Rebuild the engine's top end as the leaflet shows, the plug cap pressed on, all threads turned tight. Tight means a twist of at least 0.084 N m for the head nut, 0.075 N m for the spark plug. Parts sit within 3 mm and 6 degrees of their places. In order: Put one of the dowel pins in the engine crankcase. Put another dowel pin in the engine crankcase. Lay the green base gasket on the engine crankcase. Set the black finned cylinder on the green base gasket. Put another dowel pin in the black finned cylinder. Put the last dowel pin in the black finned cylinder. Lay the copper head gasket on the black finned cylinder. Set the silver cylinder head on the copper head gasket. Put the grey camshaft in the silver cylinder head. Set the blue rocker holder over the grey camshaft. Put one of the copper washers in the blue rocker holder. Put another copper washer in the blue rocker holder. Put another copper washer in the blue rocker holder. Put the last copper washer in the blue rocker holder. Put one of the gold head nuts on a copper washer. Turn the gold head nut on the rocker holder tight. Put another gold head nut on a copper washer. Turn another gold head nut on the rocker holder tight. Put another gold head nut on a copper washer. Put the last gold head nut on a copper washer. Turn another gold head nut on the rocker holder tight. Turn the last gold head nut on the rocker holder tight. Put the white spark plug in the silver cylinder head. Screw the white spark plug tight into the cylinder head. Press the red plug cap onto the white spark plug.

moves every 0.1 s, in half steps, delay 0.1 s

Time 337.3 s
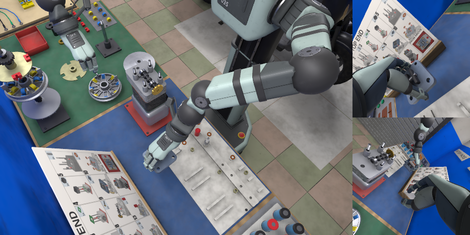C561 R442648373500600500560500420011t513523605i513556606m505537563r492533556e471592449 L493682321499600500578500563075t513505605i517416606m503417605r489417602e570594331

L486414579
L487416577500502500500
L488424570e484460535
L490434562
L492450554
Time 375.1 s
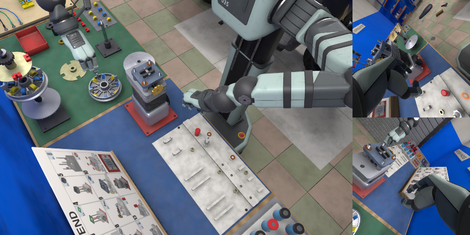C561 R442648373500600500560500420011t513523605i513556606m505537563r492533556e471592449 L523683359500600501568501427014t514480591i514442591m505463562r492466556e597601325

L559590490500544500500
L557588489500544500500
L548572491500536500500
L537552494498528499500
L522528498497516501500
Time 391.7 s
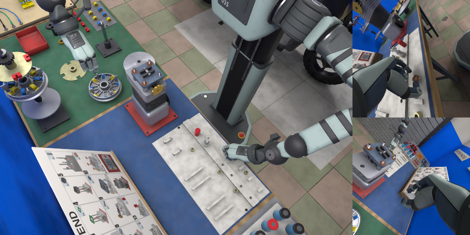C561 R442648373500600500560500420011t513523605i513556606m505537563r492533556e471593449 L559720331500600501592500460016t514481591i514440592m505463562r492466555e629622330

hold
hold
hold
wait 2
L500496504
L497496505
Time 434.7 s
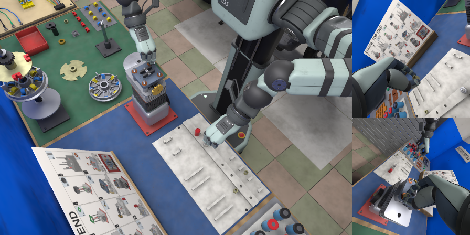C561 R483656388500600500535500406002t511529604i513550605m506538552r492536546e473575472 L532670325500600500581500558003t513472604i514451605m505462552r492464547e615597329

R503500504500608500500
R503500504501604503500e553458442 Lt501491497i501510497
R503498504501602503500
R503498504502602501500t503509498e577468405
R501500503502604501500
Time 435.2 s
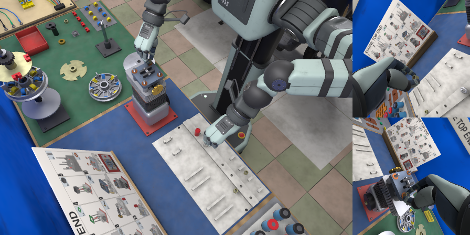C561 R483656388501600499442500419002t513530604i513551605m506537552r492536546e484565464 L532670325500600500581500558002t513470604i513450606m505462552r492464547e615598328

R501498503501608503500
R501498503501612503500
R501500503502612501500
R501498503500602500500
R501498503499562502500
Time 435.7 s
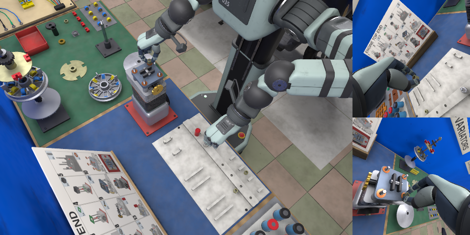C561 R483656388500600500400500506002t514529604i513550605m506537552r492536546e505565438 L532670325500600500581500558002t513470604i513450606m505462552r492464547e615598328

hold
R502498505
hold
Rt501507498i501493498
R501498503t499502499i500498499
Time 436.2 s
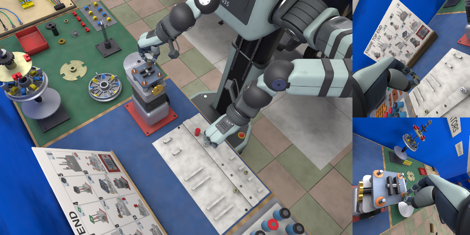C561 R483656388500600499403500523002t514529604i513550605m506537552r492536546e509568433 L532670325500600500581500558002t513470604i513450606m505462552r492464547e615598328

R501494503t499500500i500501500
R500490504t500499500
R500488504500490500500t500499500
R500492504500454500500t500499500i500501500
R500496504498416499500t500497500i500503500e457472561
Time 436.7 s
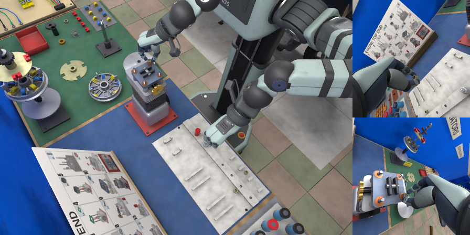C561 R483655388500600500401500516005t513528604i513552605m506537552r492536546e509567434 L532670325500600500581500558002t513470604i513450606m505462552r492464547e615598328

R500498504498398499500t500496500m500499504r500499503
R500500504498396499500t500496500m500499505r500498505
R500500504500396500500m499500506r500498506
R501498503500396500500m499500505r500499505
R502500501500396500500m500500504r500500504
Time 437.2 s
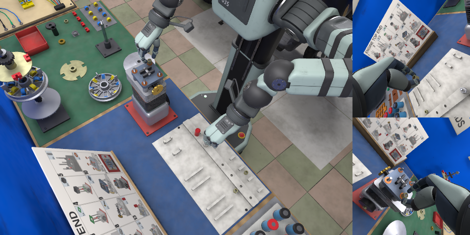C561 R483655388500600500429500430010t513523605i513555605m505537558r492534552e494562455 L532670325500600500581500558002t513470604i513450606m505462552r492464547e615598328

R501500503500396500500i500501500e412550587
R500498504498394499500i499501500m500500502
R500498504498394499500
R501498503497394501500
R502498501499394502500m500500501
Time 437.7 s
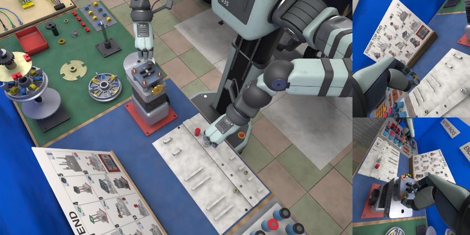C561 R483655389500600499517499401011t513523604i513556605m505536562r492534555e474573475 L532670325500600500581500558002t513470604i513450606m505462552r492464547e615598328

R502500501499394502500
R502500501500396500500
R502500501500396500500
R503498504500396500500
R503498504500396500500
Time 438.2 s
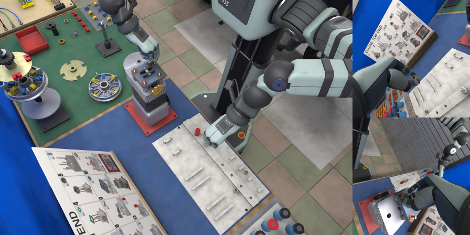C561 R483655388500600499591500459011t513523604i512556605m505536562r492534555e473577463 L532670325500600500581500558002t513470604i513450606m505462552r492464547e615598328

R502498505500396500500
R502498505500396500500
R502500505500396500500 Lt501492497i502511496
R503500504500396500500
R503500504500406500500
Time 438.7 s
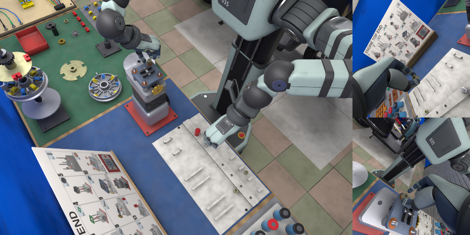C561 R483655388500600499585501552011t513523604i512556605m505536562r492534555e486580439 L532670325500600500581500558002t512471604i513450605m505462552r492464547e615598328

R502506505500444500500
R502512505500482500500
hold
hold
hold
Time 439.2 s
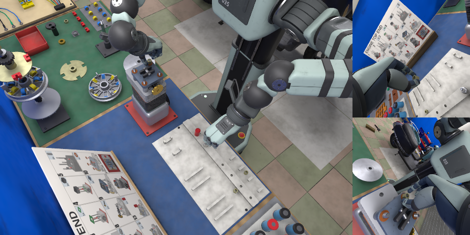C561 R483656388500600499562500579011t513523604i512556605m505536562r492534555e495581430 L532670325500600500581500558003t512471604i513451605m505462552r492464547e615598328

hold
R503500504t500502500i500499500
Rt500505500i501496500
hold
Rt499505500i500496500
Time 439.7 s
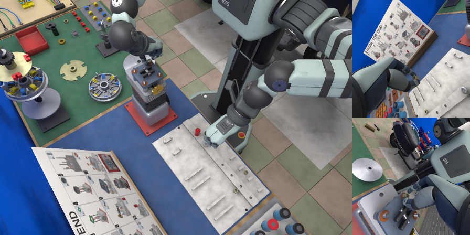C561 R484657388500600499562501578007t513526605i513554605m505536562r492534555e495581430 L532670325500600500581500558003t512471604i513451605m505462552r492464547e615598328

Rt500499500i500496500
Ri500496500
Rt500505499i500498500
Rt501510498i501495498m500500498r500500499
Rt501514496i502491496m500500497r500500498 Lt502490497i501509497
Rt501512496
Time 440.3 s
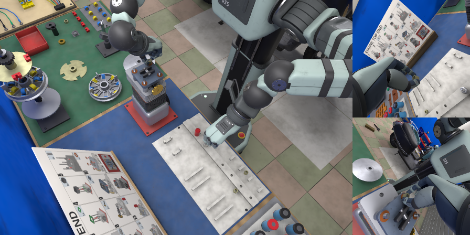C561 R483657388500600499562501578003t513527605i513550605m505536562r492534555e494581430 L532670325500600500581500558003t512471604i513451605m505462552r492464547e615598328

Rt501513496i502490497m500500497r500500498
Ri501490497m500500497r500500498
Rr500500498
Rt501512496m500500497r500500498
hold
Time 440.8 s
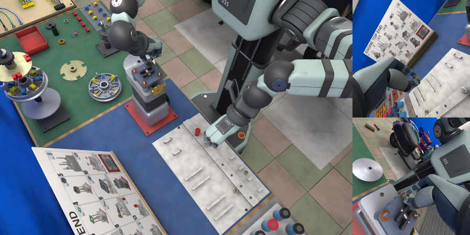C561 R483657388500600499562501578002t513528605i513549605m506536557r492534551e494581430 L532670325500600500581500558003t513471604i513450605m505462552r492464547e615598328

Rm500500497r500500498
hold
Re505502496
R503498504500510500500m500501499r500501498
R503498504500528500500
R500500504500558500500
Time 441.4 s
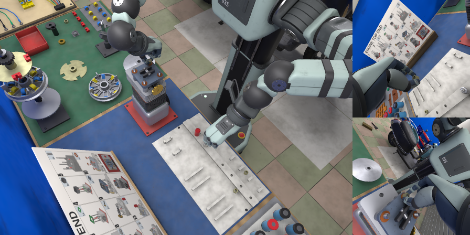C561 R484657388500600499567500575002t513528605i513549605m506537554r492535548e495581430 L532670325500600500581500558003t513471604i513450605m505462552r492464547e615598328

R502500505500586500500
R502498505500600500500
R503498504500602500500
R503498504500600500500
R503498504500600500500
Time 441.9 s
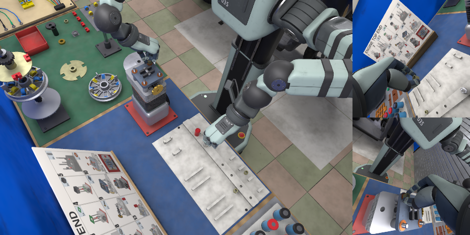C561 R483657388500600500600500501002t511528604i513549605m506537553r492535547e480580446 L532670325500600500581500558003t513471604i513450605m505462552r492464547e615598328

R503498504500602500500
R503498504500602500500t504513496i501492497m500500499r500501499
R503498504500600500500
R503500504500600500500
R503500504500602500500
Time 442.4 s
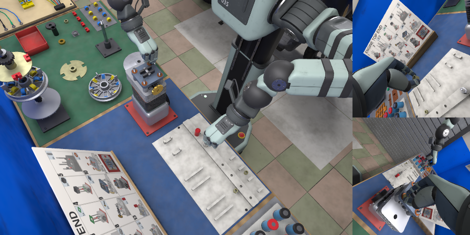C561 R483657388500600500560500420002t511529604i513549605m506538552r492536547e472578469 L532670325500600500581500558003t513471604i513450605m505462552r492464547e615598328

R503498504500602500500t505511497i502490497
R503500504500600500500
R504500502502602501500
R504500502502602501500e558456431
R504500502501602503500
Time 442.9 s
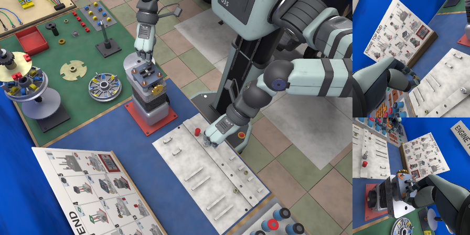C561 R483657388501600500470500405002t512530604i514551606m506537552r492536547e478570471 L532670325500600500581500558003t513471604i513450605m505462552r492464547e615598328

R503500504502602501500
R503500504502602501500
R501500503502602501500
R501500503502602501500
R501500503502604501500e555532416
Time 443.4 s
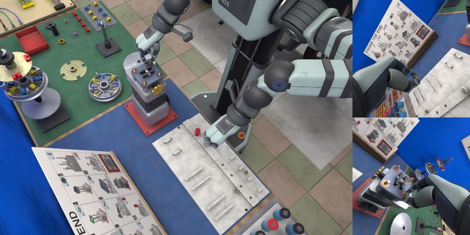C561 R483657388501600499405500468002t513530604i514550606m506537552r492536547e499563447 L532670325500600500581500558003t513471604i513450605m505462552r492464547e615598328

R501498503502596501500
R503498504499560502500
R503498504499522502500
hold
hold
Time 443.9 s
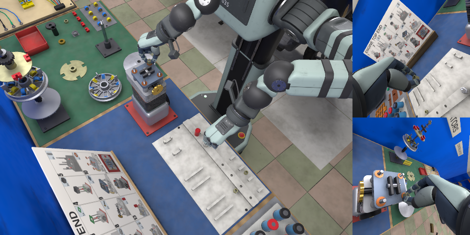C561 R483657388500600499403500524002t513530604i514550606m506537552r492536547e508569433 L532670325500600500581500558003t513471604i513450605m505462552r492464547e615598328

Rt502508498i500492497
R501496503t500503499i500497499
R501490503t499500500i501500500
R500486504500494500500t500499500i501500500
R500490504500458500500i500501500
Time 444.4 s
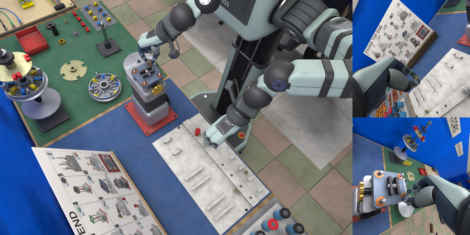C561 R483656388500600499403500523004t513529605i514552606m506537552r492536547e508569433 L532670325500600500581500558003t513471604i513450605m505462552r492464547e615598328

R500496504500418500500t500499500
R500500504498398499500t500497500i500503500
R500500504498396499500t500495500i500504500m500499503r500499502
R502500505498396499500i499503500m500499505r500499504e417498590
R501498503500396500500r500499505
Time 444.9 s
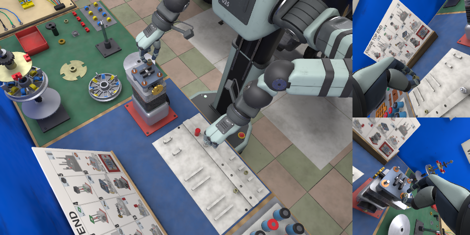C561 R484655388500600499415499447008t513525605i514555606m506537554r492536548e499562449 L532670325500600500581500558003t513471604i513450605m505462552r492464547e615598328

R501500503500396500500m500500505r500499505
R501500503500396500500m500500502r500499504
R501498503500394500500m500500502r500499504
R501498503498394499500m500500502 Lt501491497
R502498501498394499500e459546517
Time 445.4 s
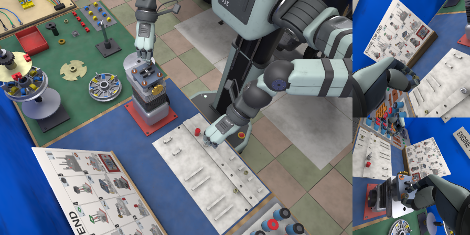C561 R483655388500600500496500400010t513524605i513555606m506536559r492534555e477570472 L532670325500600500581500558003t513471604i513450605m505462552r492464547e615598328

R504500502497394501500i500501500
R502498501499394502500m499500502
R502498501499394502500
R504500502500396500500
R503500504500396500500
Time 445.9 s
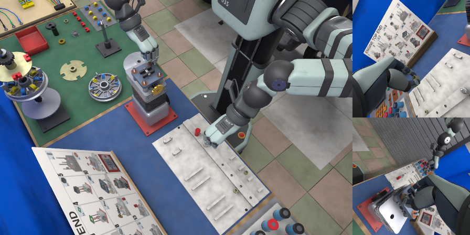C561 R483655388500600499581500441010t513523605i513556606m505536562r492534556e472577468 L532670325500600500581500558003t513471604i513450605m505462552r492464547e615598328

R503498504500396500500
R502498505500396500500
R502498505500396500500
R502498505500396500500
R502500505500396500500
